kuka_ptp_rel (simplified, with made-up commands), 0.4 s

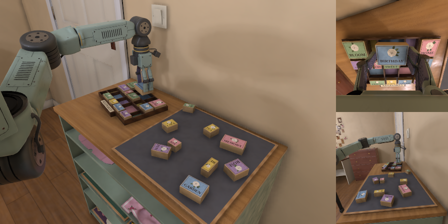R joints -47 107 93 72 73 92 4, 828 109 75, -1 0 -100, -47 -88 1, 75. Torso joints 577. Base. Camera 107 -429 494, 73 42 -53, 50 -87 0

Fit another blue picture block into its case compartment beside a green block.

PTP_REL {A1 -0.01, A2 -0.21, A3 0.34, A4 0.12, A5 0.33, A6 -0.64, A7 -1.46}
GRIP(65.5)
